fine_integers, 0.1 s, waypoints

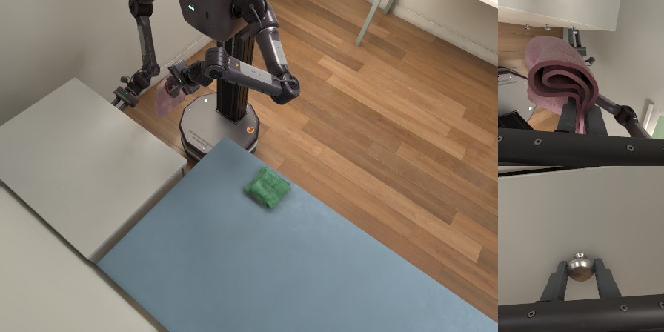R 529 -235 670, 97 0 -26, 0 -100 0, 34. L 425 106 1036, 0 -74 -67, 0 -67 74, 10. Base. Camera 979 785 1940, -44 -23 -87, -60 79 9
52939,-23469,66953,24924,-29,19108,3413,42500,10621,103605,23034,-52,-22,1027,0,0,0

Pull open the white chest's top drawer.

49551,-23382,67019,25006,7,18974,2277,42246,10647,103711,23103,-20,57,505,-65,-32,-11
